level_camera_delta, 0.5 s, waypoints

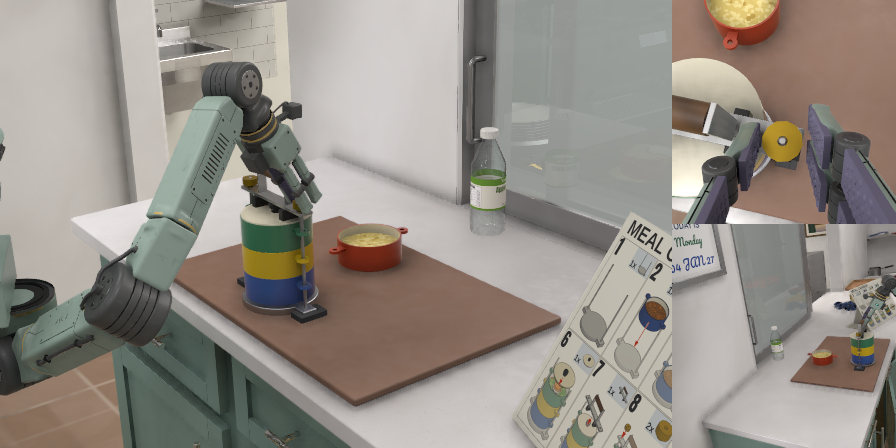R -80 554 1591, 35 85 38, 74 0 -68, 32. Base. Camera 1819, -1 36 93, 100 3 0

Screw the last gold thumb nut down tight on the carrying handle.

R502501499500407500500 B500500500
